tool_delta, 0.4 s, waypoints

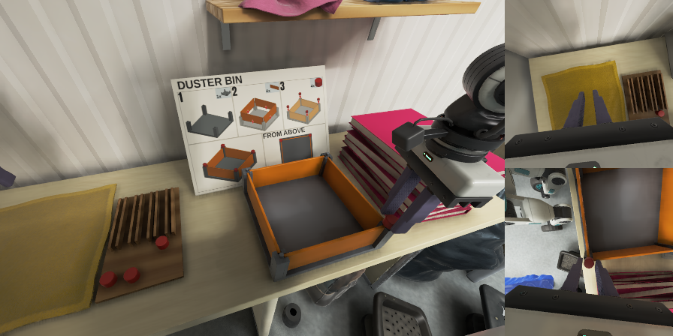R 272 333 226, 0 100 1, -1 -1 100, 31. L -480 273 269, -7 97 24, 96 0 28, 20. Base. Head -15 42. Camera 438, 0 67 74, 100 0 0

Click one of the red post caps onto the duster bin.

R501500489 L500500500 B500500500
